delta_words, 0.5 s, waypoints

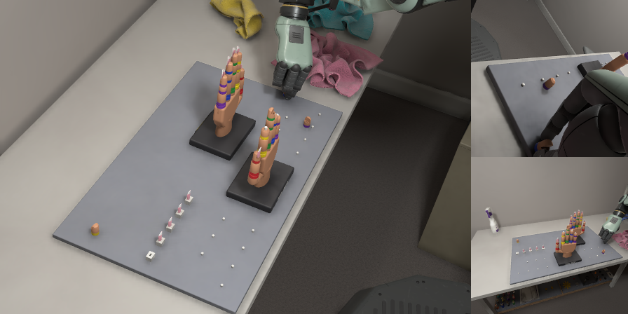R 238 1122 1421, -12 99 -1, 9 0 -100, 3, tips 20 39 149, 22 71 151, 8 53 90, -13 48 80. Base. Camera 1154, 7 69 72, 99 -10 0

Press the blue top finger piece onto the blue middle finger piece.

R right 0 tipaway 0 close 3t502515495i503484495m500499496r500500496 B500500500
